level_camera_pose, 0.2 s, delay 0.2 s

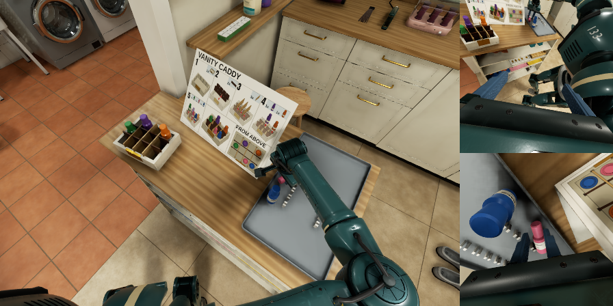R 177 648 315, 15 98 16, -49 -6 87, 29. L -606 359 35, 80 59 12, 24 -13 -96, 110. Base. Camera 1542, -1 84 54, 100 1 0
R544662329515598516451494587029 L348590259580559512524487404110 B500500500

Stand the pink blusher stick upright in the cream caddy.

R544667329515598516451493587029
